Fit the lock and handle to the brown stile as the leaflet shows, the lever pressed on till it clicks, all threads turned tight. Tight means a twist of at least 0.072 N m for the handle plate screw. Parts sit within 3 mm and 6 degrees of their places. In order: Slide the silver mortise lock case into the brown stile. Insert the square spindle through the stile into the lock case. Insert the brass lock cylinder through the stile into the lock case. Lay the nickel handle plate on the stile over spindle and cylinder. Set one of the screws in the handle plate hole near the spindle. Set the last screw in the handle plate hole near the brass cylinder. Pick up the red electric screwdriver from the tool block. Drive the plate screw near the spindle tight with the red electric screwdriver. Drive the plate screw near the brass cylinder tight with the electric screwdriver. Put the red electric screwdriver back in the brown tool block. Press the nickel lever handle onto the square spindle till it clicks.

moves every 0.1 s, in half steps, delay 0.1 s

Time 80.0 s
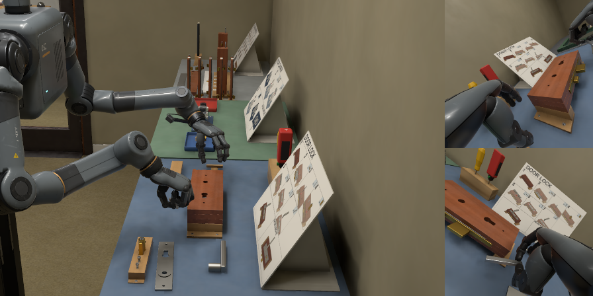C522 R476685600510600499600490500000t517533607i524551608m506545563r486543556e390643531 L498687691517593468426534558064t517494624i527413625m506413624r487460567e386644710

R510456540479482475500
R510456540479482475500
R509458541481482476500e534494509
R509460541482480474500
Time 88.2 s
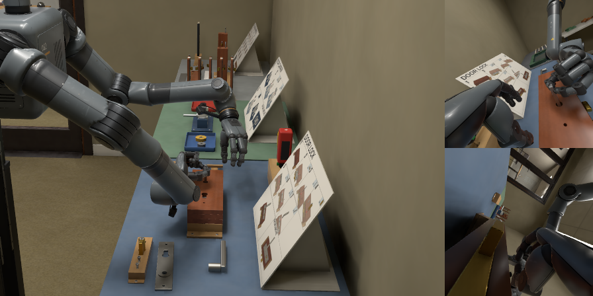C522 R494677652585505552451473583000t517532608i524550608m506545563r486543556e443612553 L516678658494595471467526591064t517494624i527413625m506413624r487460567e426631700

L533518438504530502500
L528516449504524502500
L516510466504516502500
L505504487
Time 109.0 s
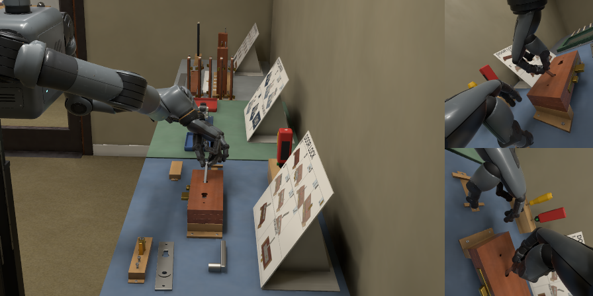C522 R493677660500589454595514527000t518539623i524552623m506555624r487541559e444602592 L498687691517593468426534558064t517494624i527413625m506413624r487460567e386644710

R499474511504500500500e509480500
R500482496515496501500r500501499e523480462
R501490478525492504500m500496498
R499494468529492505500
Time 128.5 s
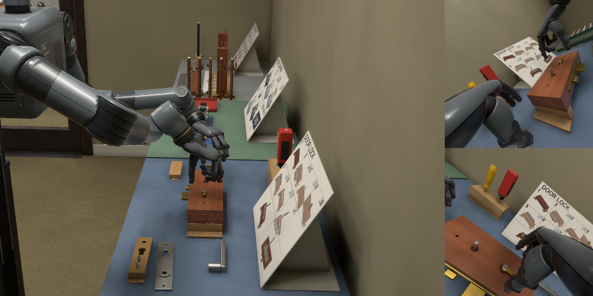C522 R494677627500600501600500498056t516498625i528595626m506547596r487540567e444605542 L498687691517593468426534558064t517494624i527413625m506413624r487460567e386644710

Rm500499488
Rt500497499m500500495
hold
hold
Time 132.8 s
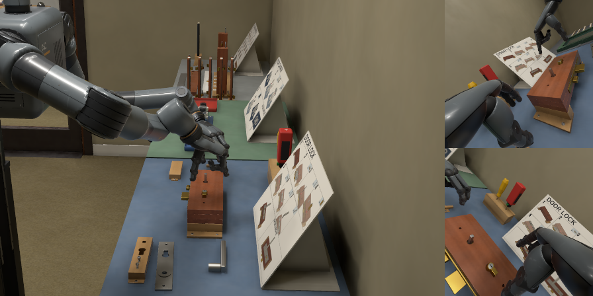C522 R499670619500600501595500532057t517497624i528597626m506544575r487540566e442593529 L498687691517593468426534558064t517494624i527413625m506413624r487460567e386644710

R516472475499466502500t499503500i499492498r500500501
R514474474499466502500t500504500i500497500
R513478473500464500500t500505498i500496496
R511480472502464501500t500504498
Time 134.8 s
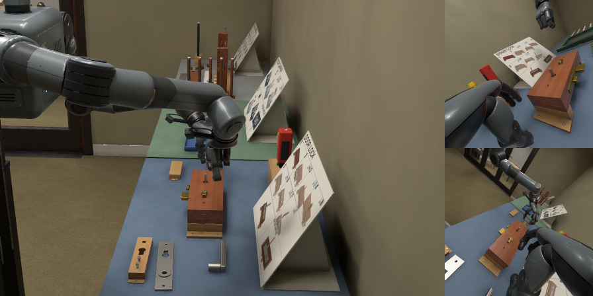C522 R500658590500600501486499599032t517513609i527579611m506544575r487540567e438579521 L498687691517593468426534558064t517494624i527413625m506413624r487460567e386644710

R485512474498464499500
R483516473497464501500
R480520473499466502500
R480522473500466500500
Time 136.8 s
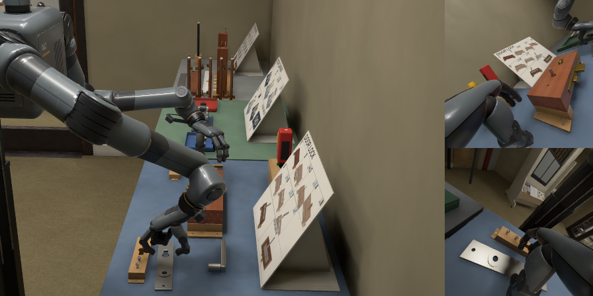C522 R470701563500600500401500514032t517514609i527579611m506544575r487540567e438598526 L498687691517593468426534558064t517494624i527413625m506413624r487460567e386644710

hold
R498502499
R496516503502500501500
R494530506504500502500
R494530506
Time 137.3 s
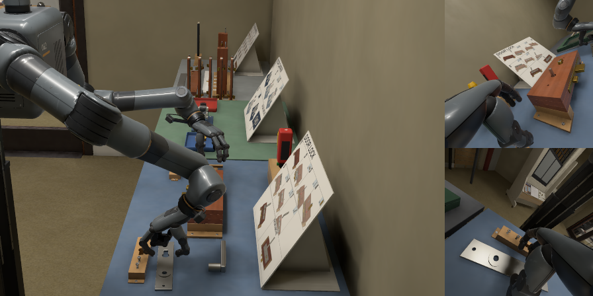C522 R469703563500600501401499514032t517514609i527579611m506544575r487540567e438601527 L498687691517593468426534558064t517494624i527413625m506413624r487460567e386644710

R498526504
R497528501
R497534501
Ri500501503
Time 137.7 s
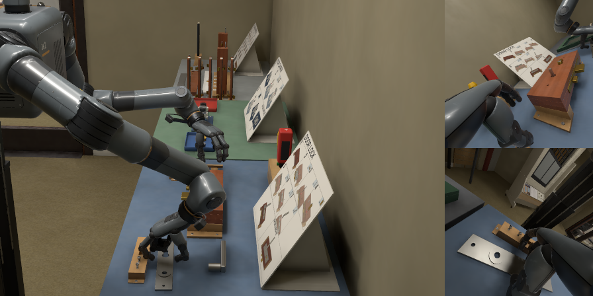C522 R469706564497600501401497514031t517514609i527578607m506544575r487540567e438603530 L497687691518593468426534558064t517494624i527413625m506413624r487460567e386643710

R498532499
Ri500502505
Ri500502506
Rt500502498i500497503
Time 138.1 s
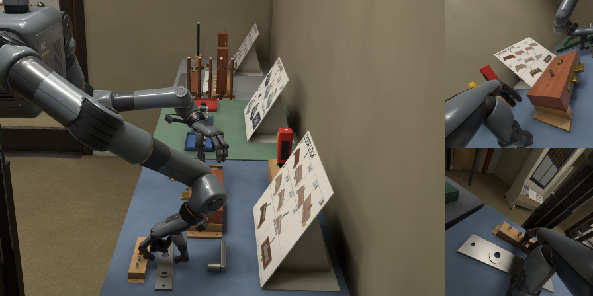C522 R469706564495600501401495514031t517514609i527578608m506544575r487540567e439604531 L497687691518593468426534558064t517494624i527413625m506413624r487460567e386644710

Rt500504498i500495501
Rt500504498
Rt500505499
Rt500504500i500497502
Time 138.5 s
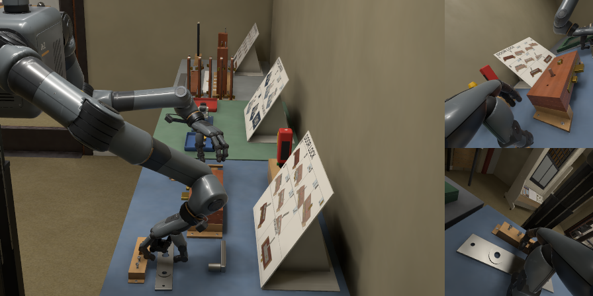C522 R469706564495600501401495514025t517518607i527575607m506544575r487540567e439604531 L497687691518593468426534558064t517494624i527413625m506413624r487460567e386644710

Rt500504500
hold
Rt500502500
Rt500502500
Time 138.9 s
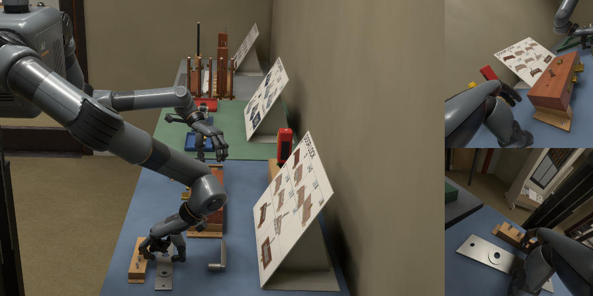C522 R469706564495600501401495514021t518522607i527575606m506544575r487540567e438604531 L497687691518593468426534558064t517494624i527413625m506413624r487460567e386644710

Ri500502502
Rt500502500
Ri500502503
Rt500502500i500502503
hold
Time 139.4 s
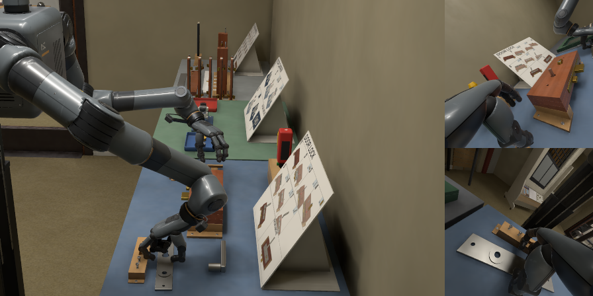C522 R469707564496600501401495514020t518524607i527577606m506544575r487540567e438604531 L498687691518593468426534558064t517494624i527413625m506413624r487460567e386644710

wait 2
Rt500499500
Ri500499503m500500499r500500499
Rt500503499i500495502m500500497r500500497
Rt500507498i499491501
Rt500508497i499491500m500500497r500500497
Rm500500497r500500497
Ri500493501m500500497r500500497
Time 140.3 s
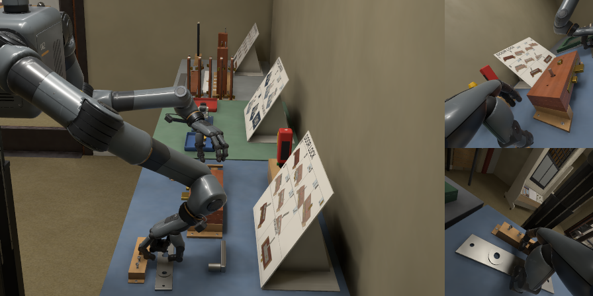C522 R468707564495600501401495514011t518531605i526573605m506544572r487540564e438604530 L497687691518593468426534558064t517494624i527413625m506413624r487460567e386644710

Rt500502500m500500497r500500497
Rm500500497r500500497
Rt500502500i499493501m500500497
Ri499492501m500500497r500501497
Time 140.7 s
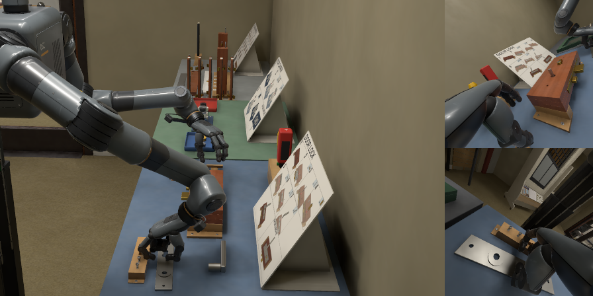C522 R468707564495600501401495514008t518534605i526572605m506544568r487540560e438604530 L497687691518593468426534558064t517494624i527413625m506413624r487460567e386644710

Rt500502500m500500497
Rm500500497r500501498
Ri499492501m500501498r500501499
Rt500501500m500501498r500501499
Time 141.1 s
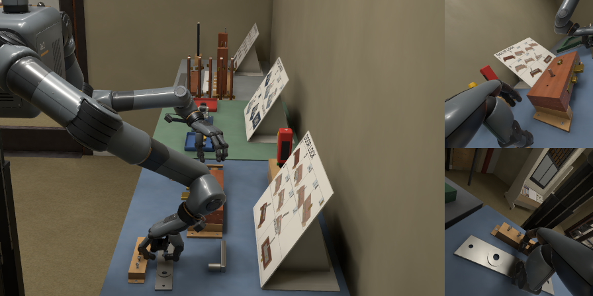C522 R468706564495600501401495514006t518535605i526571605m506545564r487542557e438604530 L497687691518593468426534558064t517494624i527413625m506413624r487460567e386644710

Ri499492501r500501499
Rt500501499i499491500r500501499
hold
Rt500501499
hold
Rt500501500
Ri499491500
hold
hold
hold
Ri499491500
Rt500501500
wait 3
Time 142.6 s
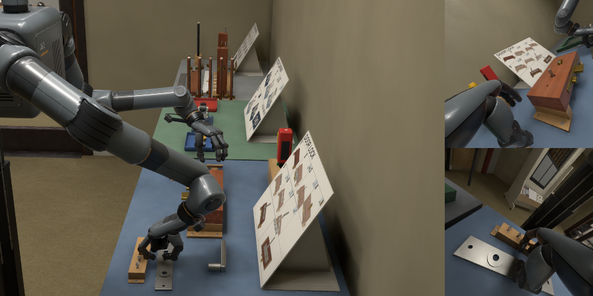C522 R467706564495600501401495514003t518538604i526570605m506545563r486543556e438604530 L497687691518593468426534558064t517494624i527413625m506413624r487460567e386644710

hold
hold
Ri499490500
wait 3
Rt500501500
Rt500499501i499492501m500500501r500500501
Rt500489504i500499503m500499505r500498504
Rt499480505i500506504m500500506r500500507
Rt499478505i501509505m500498508r500498508
Rt500486502i501509505m500499508r500498507
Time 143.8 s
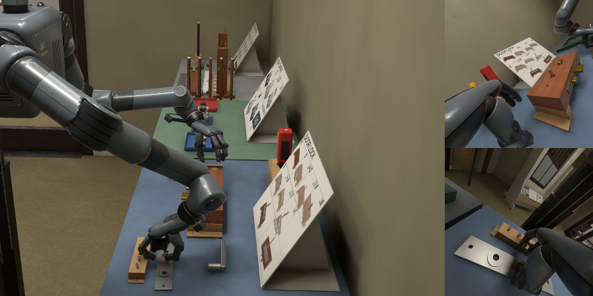C522 R469706564496600501401496514021t517522609i527574607m506544569r487542563e438604530 L497687691518593468426534558064t517494624i527413625m506413624r487460567e386644710

Rt500492500i501507505m500500505r500499504
Ri500506505m500501503r500500502
R494528499 L502500496
R492518498i500505505
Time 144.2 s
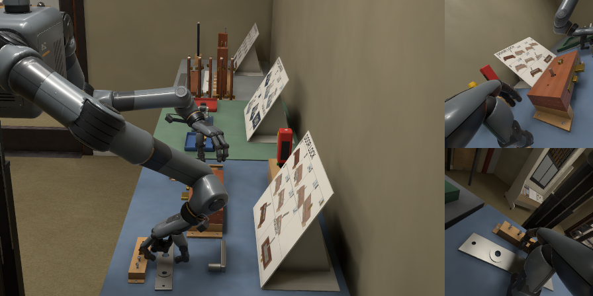C522 R470706564495600501401495514030t517514609i527578609m506544575r487541567e439604531 L498687691518593468426534558064t517494624i527413625m506413624r487460567e386644710

R492500498t500499500i500505505e493482476
R494482499e493472471
R494466499501502494500i501506503e493470471
R496466498i500503500
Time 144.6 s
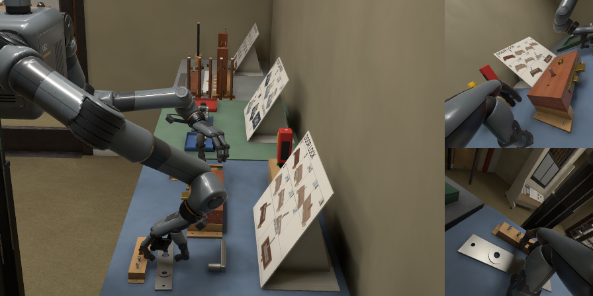C522 R469702564498600501401498514033t517514609i527582614m506544575r487541567e438600526 L498687691517593468426534558064t517494624i527413625m506413624r487460567e386644710

R498482499i500498498
Ri500496497
R504502502 L502504501
hold
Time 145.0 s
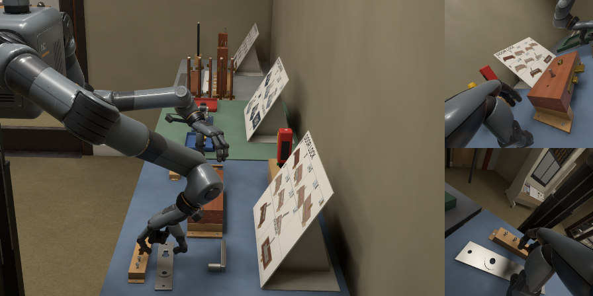C522 R469700564499600501401499515032t517514609i527580612m506544575r487541567e437598525 L498687691517593468426534558064t517494624i527413625m506413624r487460567e386644710

R502510501
R502528501
R503538504500498500500
R504532502
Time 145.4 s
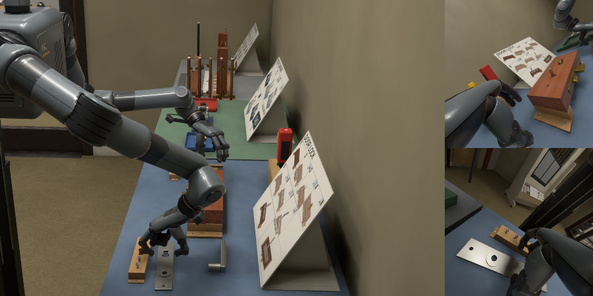C522 R469705564499600502401499514032t517514609i527579611m506544575r487541567e438602528 L498687691517593468426534558064t517494624i527413625m506413624r487460567e386644710

R502528501
R498532499i500501500
R496534498
hold
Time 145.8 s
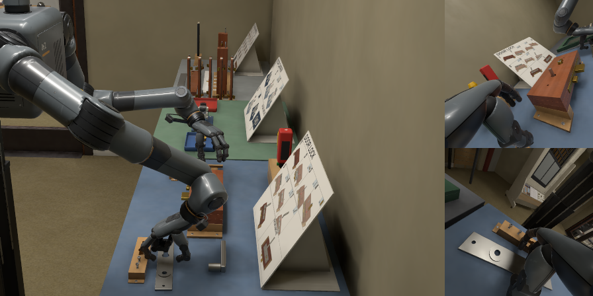C522 R470706565497600501401497514031t517514609i527579609m506544575r487541567e439604531 L498687691518593468426534558064t517494624i527413625m506413624r487460567e386644710

Ri500501503
R495530497i500501504
hold
Rt500505498i499494501
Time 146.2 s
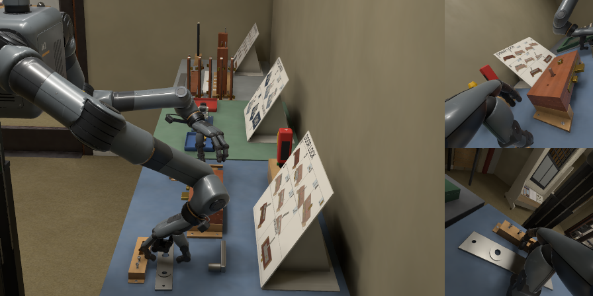C522 R470707565495600501401495514031t517514609i527579609m506544575r487541567e439604532 L498687691518593468426534558064t517494624i527413625m506413624r487460567e386644710

hold
hold
Rt500504500 L504500497
R501530498t500504500
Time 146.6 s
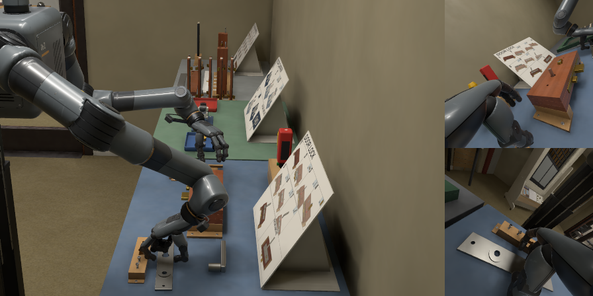C522 R469707565495600501401495514025t517518607i527576607m506544575r487541567e439605531 L497687691518593468426534558064t517494624i527413625m506413624r487460567e386644710

Ri500500501
Ri500501502
R499530497t500502500i500502502
Ri500501502 L503502499
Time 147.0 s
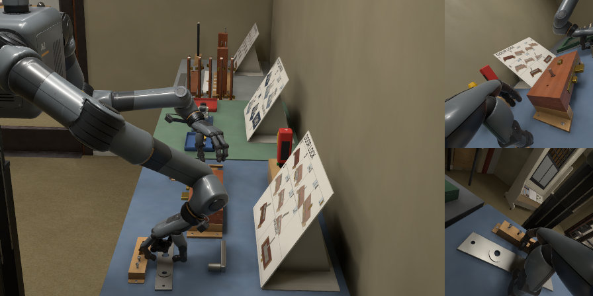C522 R470707565495600501401495514022t517522607i527577607m506544575r487541567e439605532 L498687691518593468426534558064t517494624i527413625m506413624r487460567e386644710

Rt500502500
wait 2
Rt500501500
Rt500498500i500499502
Rt500501499i499495501m500500498r500500498
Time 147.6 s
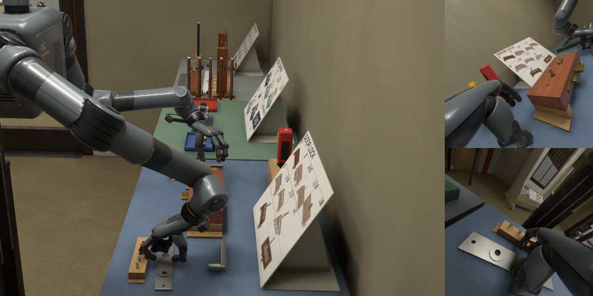C522 R470707565495600501401495514021t517523607i527577606m506544575r487541567e439605532 L497687691518593468426534558064t517494624i527413625m506413624r487460567e386644710

Rt500505498i499492500m500500497r500500497
Rt501508498i499490500
Rm500500497r500500497
Rm500500497r500500497
Rt500502500i499493501m500500497
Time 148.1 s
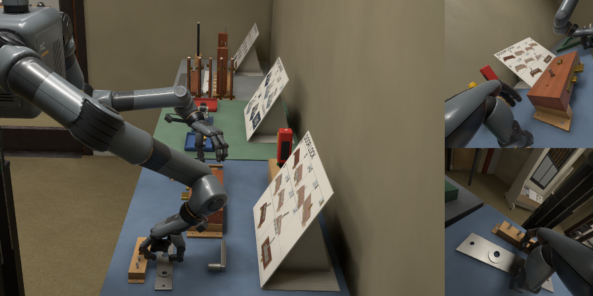C522 R469707565495600501401495514012t518530606i527573605m506544571r487541563e439605531 L497687691518593468426534558064t517494624i527413625m506413624r487460567e386644710

Rt500502500i499492501m500500497r500500497
Rm500500497r500500497
Rt500502499i499491500m500500497
Rt500502499i499491500m500500497r500501497
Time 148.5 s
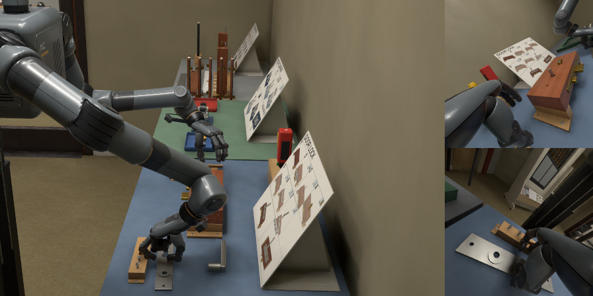C522 R468707565495600501401495514009t518533605i526573605m506544567r487541559e439605531 L497687691518593468426534558064t517494624i527413625m506413624r487460567e386644710

Rm500500497
hold
Rt500501500i499491500m500501498r500501499
Rr500501499
